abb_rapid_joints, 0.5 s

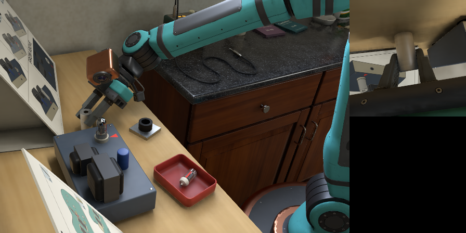R joints 30 4 117 65 48 -101, 721 -201 839, 68 39 -62, -49 87 1, 28. Camera 743 586 1396, -25 -78 -57, -97 24 10
MoveAbsJ [29.6,4.4,117.3,65.1,48.2,-100.6], vmax, fine, tool0;
g_MoveTo 28.2;

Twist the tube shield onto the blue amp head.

MoveAbsJ [29.3,2.9,115.7,63.1,49.4,-97.8], vmax, fine, tool0;
g_MoveTo 22.1;
